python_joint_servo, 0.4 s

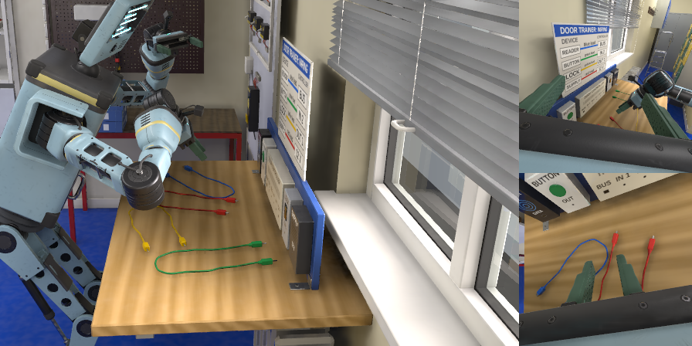R joints 95 44 -51 138 -118 98 77, 456 -147 173, 58 24 -78, 9 -97 -22, 32. L joints 93 50 -14 132 -88 60 12, 403 139 444, 48 -87 -7, -87 -47 -15, 110. Torso joints 415. Base. Camera 422 -1914 764, 11 93 -35, 99 -11 4
right.servo_j([1.650, 0.774, -0.891, 2.402, -2.066, 1.713, 1.350])
right.gripper.move(0.032)
left.servo_j([1.626, 0.866, -0.252, 2.306, -1.530, 1.048, 0.204])
left.gripper.move(0.110)
torso.move(0.415)
base.move(0.000, 0.000, 0.000)

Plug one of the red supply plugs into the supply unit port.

right.servo_j([1.717, 0.781, -1.154, 2.366, -2.201, 1.816, 1.575])
left.servo_j([1.627, 0.866, -0.252, 2.306, -1.530, 1.048, 0.204])
